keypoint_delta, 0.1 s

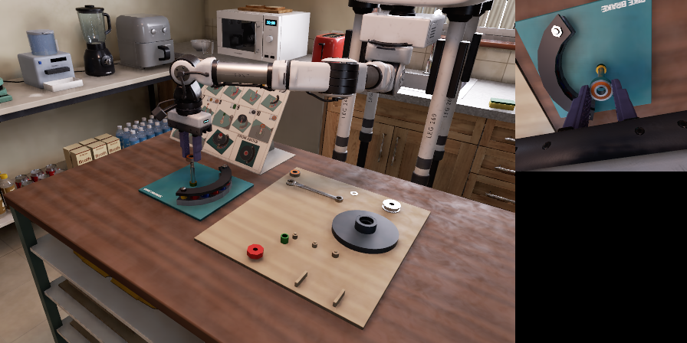R -166 431 910, 0 100 0, -83 0 56, 30. Base. Camera 536, 1 46 89, 100 -2 0

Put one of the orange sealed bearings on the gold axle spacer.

R500505500475500517524500483 B500500500
